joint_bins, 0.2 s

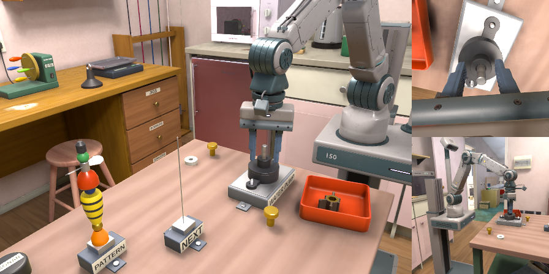R joints 17 26 3 94 -2 59 -34, 566 -140 1047, 1 -1 -100, 34 -94 1, 41. Torso joints 538. Base. Camera 1187 113 1395, -76 -50 -41, -54 84 -3

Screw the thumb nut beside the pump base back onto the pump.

131 126 134 121 126 136 104 96 128 128 128 128
